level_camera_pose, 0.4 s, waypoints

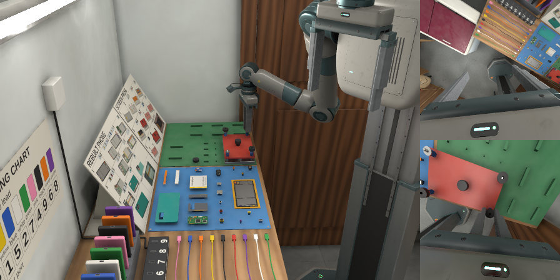R 154 773 1610, 0 100 0, -19 0 98, 25. L 253 281 735, 0 100 0, -62 0 79, 128. Base. Camera 843, -1 46 89, 100 2 0
R538693653500600500481500598025 L563570434500600500438500579128 B500500500

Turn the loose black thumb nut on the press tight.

R539693653500600500456500590040
